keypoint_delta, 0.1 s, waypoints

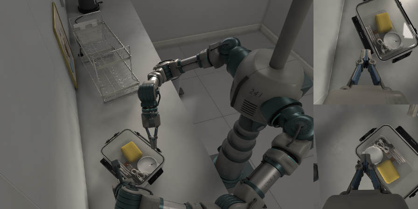R -14 844 520, 10 79 -61, -99 1 -16, 0. L -132 849 362, -24 78 58, 93 0 37, 0. Base. Camera 1778, 0 75 66, 100 0 0

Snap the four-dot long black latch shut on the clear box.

R509497517482506503482506509 L485500516500500498500500498 B500500500
